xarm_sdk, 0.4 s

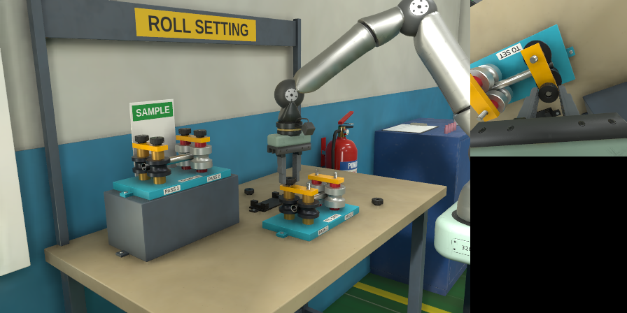R 237 -439 984, 0 -1 -100, 96 -30 0, 34. Base. Camera 1135 193 1272, -72 -66 -20, -67 74 -3
arm.set_servo_cartesian([237.0, -439.2, 984.0, 180.0, 0.3, 72.8])
arm.set_gripper_position(261)
base.move(0.0, 0.0, 0.0)

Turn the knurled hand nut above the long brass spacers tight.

arm.set_servo_cartesian([236.8, -439.3, 984.0, 179.9, 0.3, 33.8])
arm.set_gripper_position(0)
base.move(-0.1, 0.0, 0.0)
